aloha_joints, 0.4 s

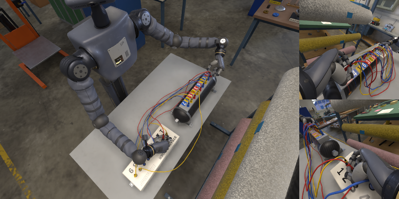R joints 15 15 -2 79 73 -81 -15, 496 -126 88, -39 67 -63, 87 50 0, 1, tips 18 35 106, 19 56 108, 7 45 62, -10 43 55, -22 42 51. L joints 23 39 9 68 91 -93 -17, 510 364 192, -29 -72 -63, -93 37 -1, 1, tips 18 -35 106, 19 -56 108, 7 -45 62, -11 -43 56, -22 -42 51. Torso joints 818. Base. Camera 661 -359 978, -38 37 -85, 78 63 -8
[0.396, 0.675, 0.154, 1.179, 1.596, -1.627, -0.304, 0.01, 0.018, -0.035, 0.106, 0.019, -0.056, 0.108, 0.007, -0.045, 0.062, -0.011, -0.043, 0.056, -0.022, -0.042, 0.051, 0.269, 0.255, -0.035, 1.384, 1.268, -1.409, -0.265, 0.01, 0.018, 0.035, 0.106, 0.019, 0.056, 0.108, 0.007, 0.045, 0.062, -0.010, 0.043, 0.055, -0.022, 0.042, 0.051, 0.818, 0.000, 0.000, 0.000]

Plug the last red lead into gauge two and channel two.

[0.397, 0.674, 0.152, 1.171, 1.594, -1.626, -0.313, 0.00, 0.018, -0.040, 0.104, 0.021, -0.050, 0.104, 0.007, -0.045, 0.062, -0.011, -0.043, 0.056, -0.021, -0.042, 0.050, 0.266, 0.254, -0.032, 1.383, 1.270, -1.406, -0.267, 0.00, 0.019, 0.049, 0.099, 0.021, 0.043, 0.100, 0.007, 0.045, 0.062, -0.010, 0.044, 0.055, -0.021, 0.041, 0.052, 0.818, 0.000, 0.000, 0.000]
